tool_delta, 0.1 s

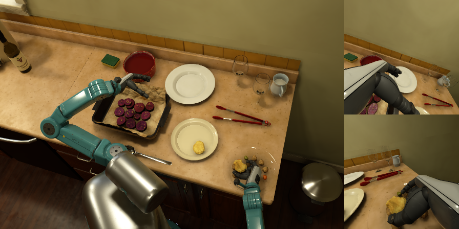R 148 1373 556, -47 63 62, 80 1 59, 44, tips 15 7 125, 15 87 126, 6 43 74. L -244 1122 847, 84 53 -11, 1 -23 -97, 96, tips 15 12 123, 21 -106 124, 4 -106 125. Camera 1421, -10 84 53, 99 12 0

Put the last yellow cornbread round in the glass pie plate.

R535491507502500498507t500495500i500504500m500500500 L500500500
